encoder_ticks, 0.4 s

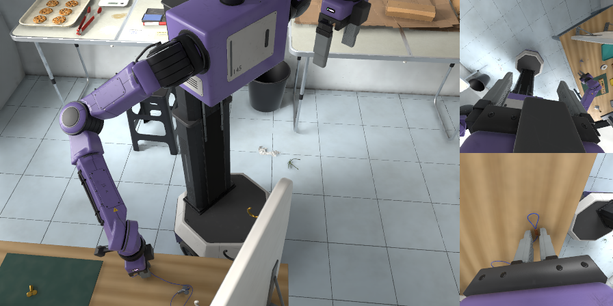R joints 128 134 32 100 41 80 84, 241 -552 13, 5 8 -100, -84 55 0, 17. L joints 155 -8 54 60 26 -122 92, 420 -62 607, 0 0 -100, 0 -100 0, 94. Torso joints 821. Camera 767 -715 1077, -47 46 -75, 70 71 -1
3503,3567,2415,3190,2510,2964,3006,17,3815,1962,2661,2733,2349,657,3100,94,821

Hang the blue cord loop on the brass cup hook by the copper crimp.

3507,3566,2411,3185,2511,2962,3005,12,3813,1959,2661,2729,2350,656,3101,94,821
